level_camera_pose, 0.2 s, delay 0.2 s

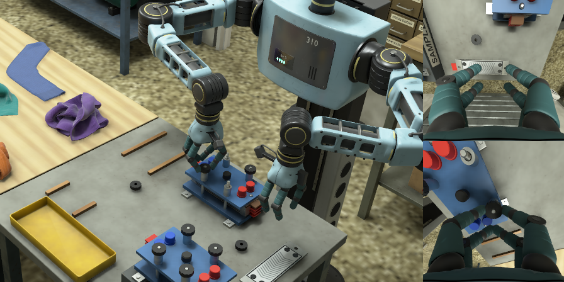R 68 1016 1326, 0 100 1, -92 0 -39, 21, tips 19 -18 129, 19 19 130, -19 4 125, -19 -5 125. L 248 982 1138, 0 100 0, 67 0 74, 39, tips 18 28 131, 19 -28 131, -19 -27 131, -19 27 131. Base. Camera 1125, 5 58 81, 100 -9 0
R517754581500600501408500461021t500500500i500500500m500500500r500500500 L562746535500600500567500574039t500500500i500500500m500500500r500500500 B500500500

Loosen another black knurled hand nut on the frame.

R514754578500600500490500401006t499533481i500452461m500467471r500533472 L564745534500600500587500550039m500501500
